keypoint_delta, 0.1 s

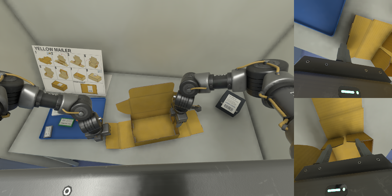R 161 739 324, 0 100 2, 18 2 -98, 74. L -231 771 231, 2 100 1, 98 -2 19, 0. Base. Camera 826, 0 85 53, 100 0 0

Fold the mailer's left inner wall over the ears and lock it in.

R503517497499501501501499492 L506489504530494504531499504 B500500500
